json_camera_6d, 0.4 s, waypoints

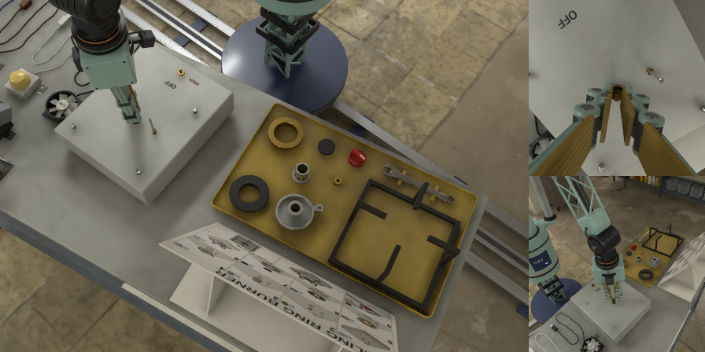R -286 -141 1088, -2 43 90, 22 88 -41, 12. Camera 1833, 2 -43 -90
{"arm": {"position": [-0.286, -0.141, 1.088], "rotation": [0.975, -0.190, 0.113, 0.220, 0.884, -0.413], "gripper": 0.012}}

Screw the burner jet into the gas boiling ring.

{"arm": {"position": [-0.286, -0.141, 1.088], "rotation": [0.992, -0.100, 0.071, 0.121, 0.898, -0.422], "gripper": 0.009}}
